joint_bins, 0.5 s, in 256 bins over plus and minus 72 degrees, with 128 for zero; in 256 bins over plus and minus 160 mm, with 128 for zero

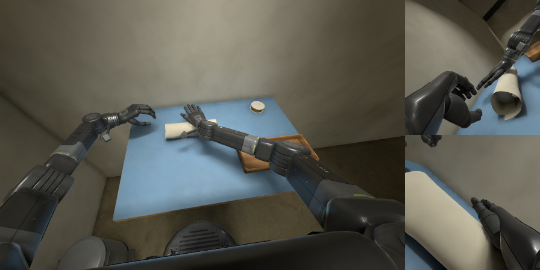R joints 52 17 -76 69 -3 -37 71, 636 -19 14, 41 12 -90, 87 24 43, 31, tips 58 102 76, 27 144 96, 4 153 102, -18 145 98, -40 123 85. L joints 52 30 -46 42 139 -66 -98, 607 179 102, 24 -67 -71, -28 65 -71, 31, tips 15 -24 124, 21 -70 125, 4 -70 125, -13 -69 121, -27 -72 109. Torso joints 348. Base. Head -7 50. Camera 74 -8 614, 62 -8 -78, -12 -99 0

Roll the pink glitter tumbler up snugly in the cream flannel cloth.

131 136 126 147 133 115 127 80 127 129 127 128 128 128 128 128 128 128 128 128 128 128 128 128 128 128 129 128 128 128 81 128 128 128 128 128 128 128 128 128 128 128 128 128 128 128 128 128 128 128 128 128
